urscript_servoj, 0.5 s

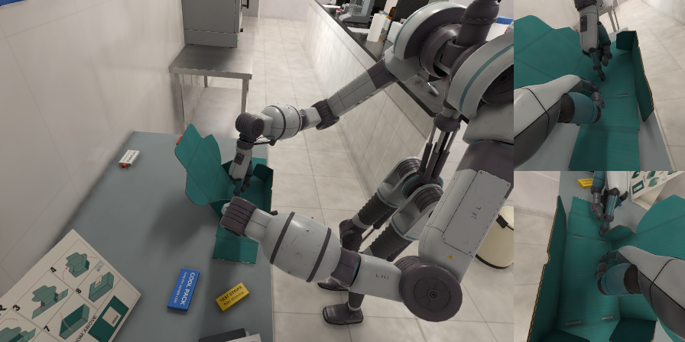R joints 39 22 -41 95 42 -84 -16, 604 -45 817, -16 -24 -96, 51 81 -29, 0, tips 44 96 117, 41 144 146, 8 50 80. L joints 33 36 -30 91 72 -71 -45, 618 198 816, -8 -5 -100, -40 92 -1, 0, tips 44 -96 117, 41 -136 150, 8 -50 80. Torso joints 559. Base. Camera 605 800 1575, -4 -78 -63, -100 -1 8
servoj([0.6763, 0.3857, -0.7241, 1.6568, 0.7338, -1.4600, -0.2717]) # right
rq_move(255) # right
set_thumb([0.044, 0.096, 0.117]) # right
set_index([0.041, 0.144, 0.146]) # right
set_middle([0.008, 0.050, 0.080]) # right
servoj([0.5722, 0.6360, -0.5223, 1.5806, 1.2604, -1.2350, -0.7769]) # left
rq_move(255) # left
set_thumb([0.044, -0.096, 0.117]) # left
set_index([0.041, -0.136, 0.150]) # left
set_middle([0.008, -0.050, 0.080]) # left
set_torso([0.559])
set_base([0.000, 0.000, 0.0000])

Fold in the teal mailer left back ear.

servoj([0.7057, 0.3677, -0.7660, 1.6101, 0.6956, -1.5223, -0.2551]) # right
set_thumb([0.045, 0.096, 0.117]) # right
set_index([0.039, 0.125, 0.154]) # right
set_middle([0.008, 0.049, 0.080]) # right
servoj([0.4929, 0.6166, -0.5482, 1.7602, 0.9801, -1.0624, -0.6543]) # left
set_index([0.041, -0.137, 0.149]) # left
set_torso([0.557])
set_base([0.000, 0.000, -0.0002])
